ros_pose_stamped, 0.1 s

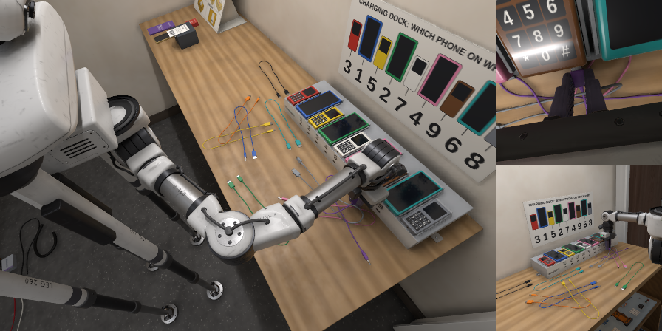R 729 -329 35, 0 0 -100, 1 -100 0, 15. Base. Camera 383 -518 737, 15 55 -82, 89 -44 -13
pose: {position: {x: 0.7290, y: -0.3292, z: 0.0347}, orientation: {x: -1.000, y: -0.004, z: -0.001, w: 0.002}}
gripper: {position: 0.0148}
base: {forward: 0.0000, left: 0.0000, turn_left: 0.000}

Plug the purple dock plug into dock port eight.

pose: {position: {x: 0.7291, y: -0.3292, z: 0.0345}, orientation: {x: -1.000, y: -0.003, z: 0.000, w: 0.002}}
gripper: {position: 0.0000}
base: {forward: 0.0001, left: 0.0000, turn_left: 0.000}
